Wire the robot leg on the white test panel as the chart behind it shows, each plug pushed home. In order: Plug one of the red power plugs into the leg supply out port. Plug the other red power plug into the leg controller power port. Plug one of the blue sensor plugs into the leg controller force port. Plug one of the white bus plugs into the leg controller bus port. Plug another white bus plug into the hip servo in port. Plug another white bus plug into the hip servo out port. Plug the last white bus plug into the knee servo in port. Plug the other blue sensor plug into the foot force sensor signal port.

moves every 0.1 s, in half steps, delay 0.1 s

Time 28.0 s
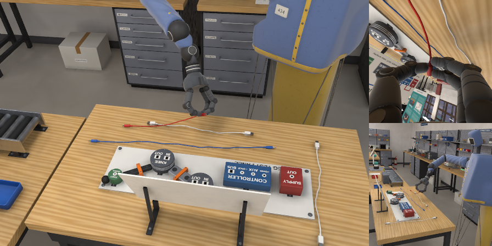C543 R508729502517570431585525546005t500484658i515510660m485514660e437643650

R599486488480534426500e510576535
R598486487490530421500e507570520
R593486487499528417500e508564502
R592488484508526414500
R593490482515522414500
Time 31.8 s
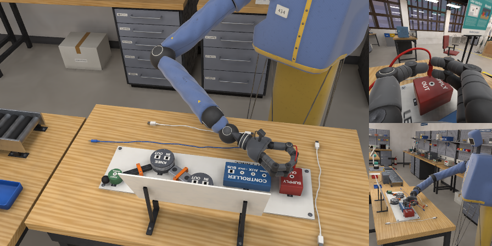C543 R582730433581504441441503419005t500484658i515509660m485514660e465708583

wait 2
R501502498
R501506498
R501508498
R501508498
R499508497502502501500
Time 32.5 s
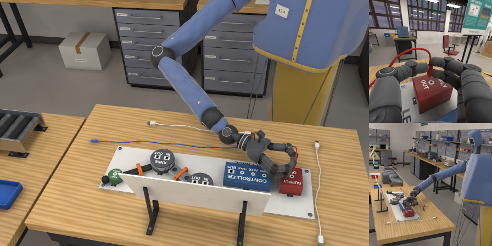C543 R582731433581504441441503419005t500484658i515509660m485514660e465709583

R499508497
R501508498
R503510499
R504510498
R505508496
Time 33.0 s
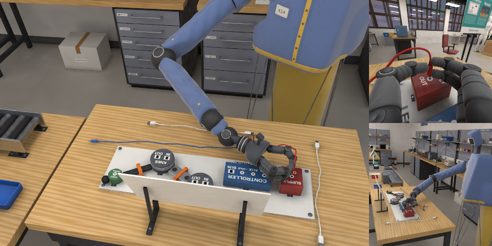C543 R581735432580504440440503420005t500484658i515509660m485514660e466710583

R507504495
R506502497
R505502499
R505502499
R506502497
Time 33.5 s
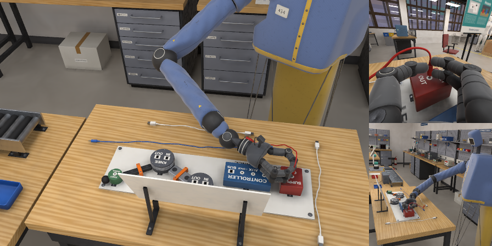C543 R582736431580504440440503420005t500484658i515509660m485514660e467711582

R506502497
Rm500497499
R507502500i500496498m500496499
R502498501t500505498
R502498501i500495498
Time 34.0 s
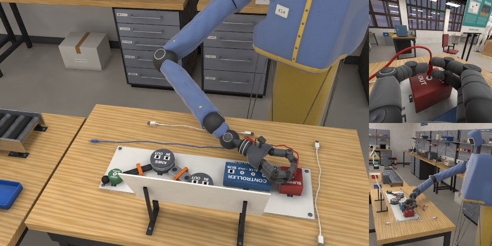C543 R583736431580504440440503420004t500485658i515509660m485513660e468712581

hold
Rt500506497i500494497m500495498
hold
Rt500507496i500493496m500494497
R502498501t500508496m500493497
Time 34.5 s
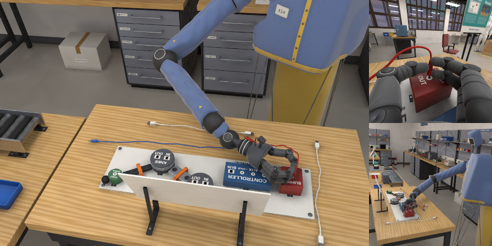C543 R583736431580505440440503420004t500485659i515509661m485513660e467711581

R500498504
R500498504t500509495i500492495
R499500502m500492496
R500504500t500510494i500491495
R502508501
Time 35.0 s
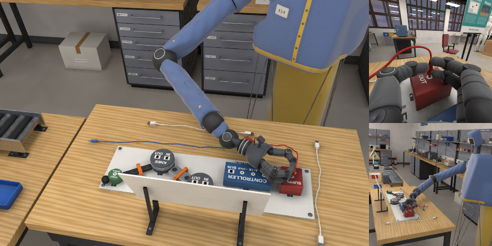C543 R582737431580504440440503420003t500485659i515509661m485513660e467712582

R502510501t500511494m500491496
R502512501
R503514502t500512493i500489494m500490495
R503518502
R502520501t500513492i500488493m500489494
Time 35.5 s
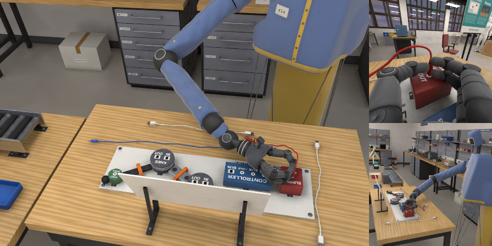C543 R582738431580504440440502420003t500485659i515509661m485513661e468712582

R502524501
R502526501
R503500499500500500500t500514491i500487492m500488493
R502498501503500499500
R502500501t500515491m500487493
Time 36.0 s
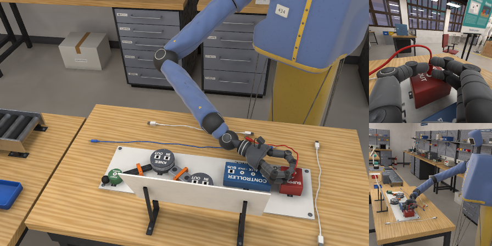C543 R582738431580505440440501420003t500485659i515509661m485512660e468712582

hold
Rt500516490i500486491m500486493
hold
Rt500517489i500485491m500485492
R503502502496500502500
R505502503489500507500t500518488i500484490m500484491
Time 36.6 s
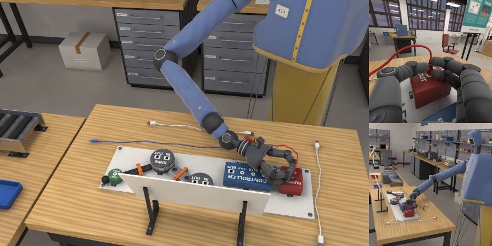C543 R582738431580504440440500420003t500485659i515509661m485512661e468713582

R503504502489500507500
R503506502
R502510501499500502500t500520487i500483489m500483491
R502512501
R502516501
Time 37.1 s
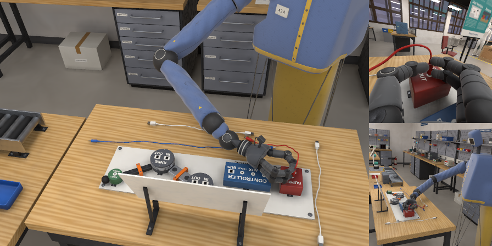C543 R582738432580504440440494420003t500485659i515509662m485512661e467712582

R503518499t500521486i500482488m500482490
R503522499
R503522499t500522485i500481487m500481489
R503526499
R503528499t500523484i500480487e503506502
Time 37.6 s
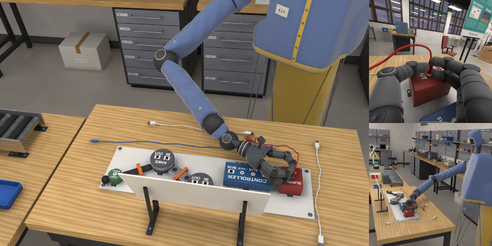C543 R582739432580504440440493420003t500485660i515509662m485512661e468713582

R503500499500500500500i500480486m500480488e499500502
R503500499503500499500e500506504
R503500499t500524482i500479485m500479487
hold
hold
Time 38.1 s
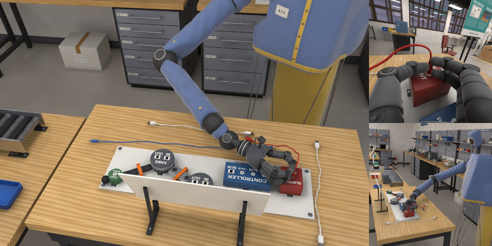C543 R582739432580505440440493420003t500485660i515509662m485512661e467713582

hold
R502498501500500500500
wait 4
Rt500520486i500484489m500484490
R503500499501500498500t500507493i500498494m500496495
Rt500495498i500509498m500506499
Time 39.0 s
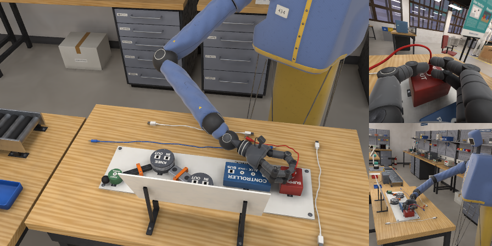C543 R582739432580505440441493420003t500485660i515509662m485512661e467712582

R502500501t500492499i500512499m500509500
Rt500491501i500512500m500509500
Rt500495501i500506501m500508501
Rt500499500m500506500
hold
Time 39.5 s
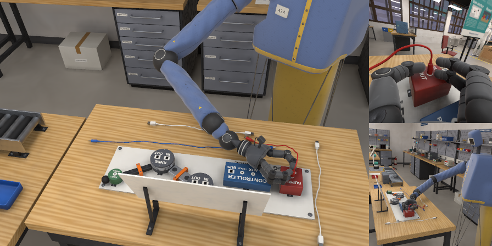C543 R582739432580504440440493420021t500477659i515521660m485520659e467713583

R503500499m500503501
R503500499501500498500
R504496498507500495500
R507494495513500494500m500501501
R507494495510500494500m500500501
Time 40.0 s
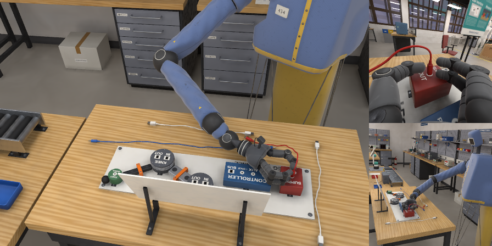C543 R582738432580505440440498420022t500478658i515521660m485523660e468713583

hold
Rm500498500
hold
Rm500498500
Rm500498500
R504500500m500498500
Rm500498499
Rm500498499
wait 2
R503498502493500505500t500505500i500495500m500494500
